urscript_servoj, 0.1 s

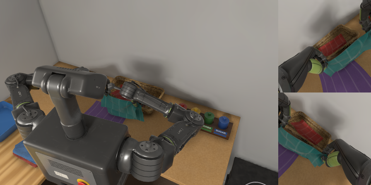R joints 67 20 -69 117 36 -107 82, 451 -14 158, 2 4 -100, 100 -7 2, 0, tips 16 43 122, 21 57 125, 5 58 124, -13 54 121, -28 56 110. L joints 84 57 -86 120 57 -66 58, 480 180 152, 0 -5 -100, -98 20 -1, 0, tips 16 -46 122, 21 -58 125, 3 -53 124, -13 -51 122, -27 -53 109. Torso joints 406. Base. Camera -302 -354 971, 69 29 -66, 35 -93 -5
servoj([1.1780, 0.3421, -1.2082, 2.0398, 0.6255, -1.8615, 1.4385]) # right
rq_move(255) # right
set_thumb([0.016, 0.043, 0.122]) # right
set_index([0.021, 0.057, 0.125]) # right
set_middle([0.005, 0.058, 0.124]) # right
set_ring([-0.013, 0.054, 0.121]) # right
set_little([-0.028, 0.056, 0.110]) # right
servoj([1.4613, 1.0032, -1.5025, 2.1016, 0.9915, -1.1527, 1.0194]) # left
rq_move(255) # left
set_thumb([0.016, -0.046, 0.122]) # left
set_index([0.021, -0.058, 0.125]) # left
set_middle([0.003, -0.053, 0.124]) # left
set_ring([-0.013, -0.051, 0.122]) # left
set_little([-0.027, -0.053, 0.109]) # left
set_torso([0.406])
set_base([0.000, 0.000, 0.0000])

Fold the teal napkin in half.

servoj([1.1941, 0.2652, -1.2188, 1.9503, 0.6092, -1.8503, 1.4317]) # right
set_thumb([0.018, 0.059, 0.115]) # right
set_index([0.020, 0.047, 0.121]) # right
set_middle([0.005, 0.053, 0.122]) # right
set_ring([-0.013, 0.055, 0.121]) # right
servoj([1.4575, 1.0543, -1.4923, 2.0597, 1.0331, -1.1080, 0.9304]) # left
set_thumb([0.018, -0.058, 0.116]) # left
set_index([0.020, -0.045, 0.121]) # left
set_middle([0.004, -0.050, 0.122]) # left
